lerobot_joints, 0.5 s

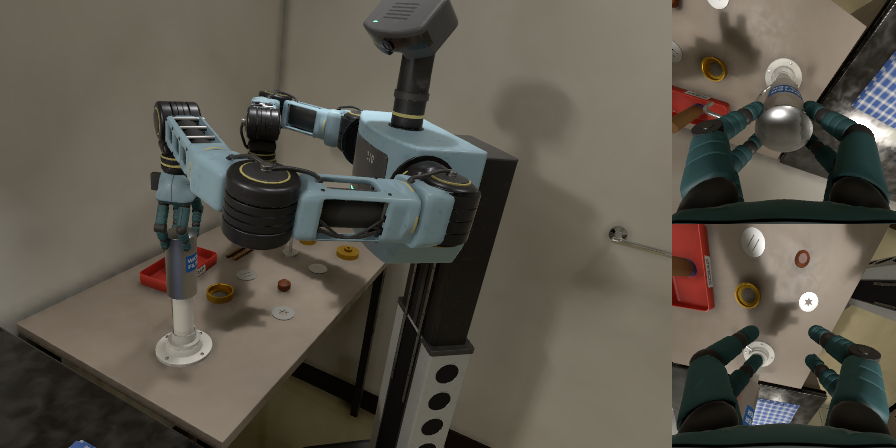R joints 92 53 -84 138 96 -94 -72, 312 -139 247, 0 0 -100, -93 38 0, 51, tips 19 -33 131, 19 33 131, -19 33 131, -19 -33 131. L joints 93 14 -84 85 -88 97 148, 470 -5 269, 0 0 -100, 23 97 0, 38, tips 20 27 130, 19 -28 131, -19 -27 130, -19 27 131. Torso joints 809. Base. Camera 392 790 664, -25 -88 -40, -97 22 12
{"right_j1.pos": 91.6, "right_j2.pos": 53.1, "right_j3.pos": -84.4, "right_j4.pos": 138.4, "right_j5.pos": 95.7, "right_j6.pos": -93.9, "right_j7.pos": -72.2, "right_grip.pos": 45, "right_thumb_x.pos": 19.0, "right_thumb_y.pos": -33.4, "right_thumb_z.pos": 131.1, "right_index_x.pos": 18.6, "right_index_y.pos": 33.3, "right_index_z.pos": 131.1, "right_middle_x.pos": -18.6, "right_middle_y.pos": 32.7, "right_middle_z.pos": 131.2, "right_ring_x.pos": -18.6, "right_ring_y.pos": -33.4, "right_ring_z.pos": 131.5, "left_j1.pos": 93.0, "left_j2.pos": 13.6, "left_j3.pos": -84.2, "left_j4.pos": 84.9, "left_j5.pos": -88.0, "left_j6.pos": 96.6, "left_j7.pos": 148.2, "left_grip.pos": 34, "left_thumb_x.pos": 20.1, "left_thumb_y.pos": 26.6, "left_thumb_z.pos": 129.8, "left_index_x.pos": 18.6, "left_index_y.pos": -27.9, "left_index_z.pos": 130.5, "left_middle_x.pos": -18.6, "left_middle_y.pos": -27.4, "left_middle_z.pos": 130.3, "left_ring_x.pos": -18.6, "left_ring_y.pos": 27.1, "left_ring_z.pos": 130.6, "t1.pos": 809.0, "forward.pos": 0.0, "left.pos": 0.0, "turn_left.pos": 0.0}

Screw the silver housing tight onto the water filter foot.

{"right_j1.pos": 91.6, "right_j2.pos": 53.1, "right_j3.pos": -84.5, "right_j4.pos": 138.4, "right_j5.pos": 95.7, "right_j6.pos": -93.9, "right_j7.pos": -72.2, "right_grip.pos": 46, "right_thumb_x.pos": 19.0, "right_thumb_y.pos": -33.4, "right_thumb_z.pos": 131.1, "right_index_x.pos": 18.6, "right_index_y.pos": 33.2, "right_index_z.pos": 131.2, "right_middle_x.pos": -18.6, "right_middle_y.pos": 32.6, "right_middle_z.pos": 131.3, "right_ring_x.pos": -18.6, "right_ring_y.pos": -33.8, "right_ring_z.pos": 131.5, "left_j1.pos": 89.8, "left_j2.pos": 14.1, "left_j3.pos": -86.6, "left_j4.pos": 85.9, "left_j5.pos": -90.8, "left_j6.pos": 93.1, "left_j7.pos": 148.6, "left_grip.pos": 21, "left_thumb_x.pos": 18.3, "left_thumb_y.pos": -10.2, "left_thumb_z.pos": 112.8, "left_index_x.pos": 23.6, "left_index_y.pos": 27.0, "left_index_z.pos": 89.5, "left_middle_x.pos": -14.6, "left_middle_y.pos": 26.6, "left_middle_z.pos": 87.3, "left_ring_x.pos": -14.6, "left_ring_y.pos": -26.9, "left_ring_z.pos": 86.6, "t1.pos": 809.0, "forward.pos": -0.2, "left.pos": 0.0, "turn_left.pos": 0.0}
